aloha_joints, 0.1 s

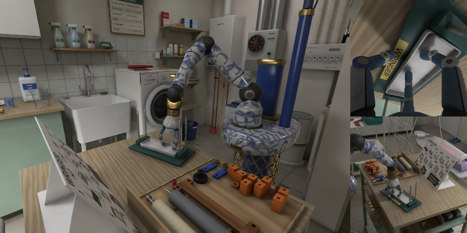R joints 69 42 51 118 -54 40 4, 433 -197 34, 8 -3 -100, 97 23 7, 55, tips 0 -38 146, 29 17 146, -29 17 147. Torso joints 568. Base. Camera 999 416 444, -66 -68 -30, -72 69 1
[1.207, 0.737, 0.892, 2.065, -0.936, 0.698, 0.063, 0.38, 0.000, -0.038, 0.146, 0.029, 0.017, 0.146, -0.029, 0.017, 0.147, 0.568, 0.000, 0.000, 0.000]

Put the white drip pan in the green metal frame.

[1.207, 0.737, 0.892, 2.065, -0.936, 0.698, 0.063, 0.62, 0.000, -0.056, 0.146, 0.048, 0.028, 0.146, -0.047, 0.027, 0.147, 0.568, 0.000, 0.000, 0.000]
